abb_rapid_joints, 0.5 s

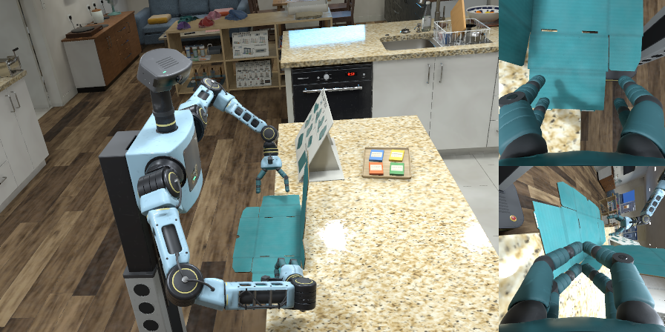R joints 20 51 -32 82 122 -90 -85, 395 -208 995, -28 88 -38, 17 43 89, 0, tips 18 -5 131, 19 8 131, -19 6 131, -19 -6 131. L joints 16 94 -49 114 115 -50 4, 342 315 968, 0 -50 -87, -100 -1 1, 99, tips 19 58 131, 19 -58 131, -19 -58 131, -19 58 131. Torso joints 831. Base. Camera 484 -1366 1969, -12 88 -46, 99 8 -10
T_ROB_R: MoveAbsJ [19.8,51.4,-31.8,81.6,121.8,-90.5,-85.5], vmax, fine, tool0;
T_ROB_R: g_MoveTo 0.0;
T_ROB_R: Set_thumb [18.4,-5.3,130.8];
T_ROB_R: Set_index [18.6,7.5,130.9];
T_ROB_R: Set_middle [-18.6,6.2,131.0];
T_ROB_R: Set_ring [-18.6,-6.3,131.1];
T_ROB_L: MoveAbsJ [15.9,94.3,-48.7,114.3,115.2,-50.4,4.4], vmax, fine, tool0;
T_ROB_L: g_MoveTo 99.5;
T_ROB_L: Set_thumb [18.5,57.6,131.4];
T_ROB_L: Set_index [18.6,-58.0,131.1];
T_ROB_L: Set_middle [-18.6,-57.9,131.1];
T_ROB_L: Set_ring [-18.6,58.0,131.2];
Set_torso [830.7];
Set_base [0.0,0.0,0.0];

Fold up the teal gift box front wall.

T_ROB_R: MoveAbsJ [20.5,50.7,-32.2,80.3,121.5,-91.0,-85.6], vmax, fine, tool0;
T_ROB_R: Set_thumb [18.4,-3.1,129.9];
T_ROB_R: Set_index [18.6,4.0,129.0];
T_ROB_R: Set_middle [-18.6,2.2,129.1];
T_ROB_R: Set_ring [-18.6,-2.3,129.1];
T_ROB_L: MoveAbsJ [16.1,93.3,-48.3,113.6,114.6,-51.2,4.9], vmax, fine, tool0;
T_ROB_L: g_MoveTo 99.8;
T_ROB_L: Set_thumb [18.5,57.8,131.4];
T_ROB_L: Set_index [18.6,-58.4,131.1];
T_ROB_L: Set_middle [-18.6,-57.6,131.6];
T_ROB_L: Set_ring [-18.6,57.4,131.6];
Set_base [-115.9,51.3,0.1];
